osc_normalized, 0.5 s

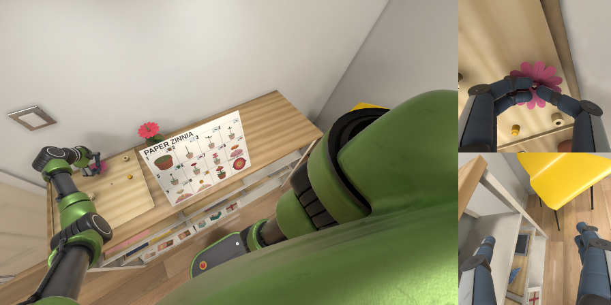R 201 -598 801, 37 -68 -63, -92 -20 -33, 126, tips 0 -75 146, 12 74 147, -12 74 147. L 731 337 899, 3 -1 -100, 88 -48 3, 4, tips 0 11 129, 12 -11 131, -12 -10 131. Base. Camera 94 -33 1659, 46 -26 -85, -48 -88 0

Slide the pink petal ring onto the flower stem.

[0.000, 0.000, 0.000, 0.000, 0.000, 0.000, -1.00, 0.000, 0.000, 0.000, 0.000, 0.000, 0.000, 0.000, 0.000, 0.000, 0.017, -0.424, 0.467, 0.006, 0.008, -0.094, 1.00, 0.000, 0.000, 0.000, 0.000, 0.000, 0.000, 0.000, 0.000, 0.000, 0.000, 0.000, 0.000]
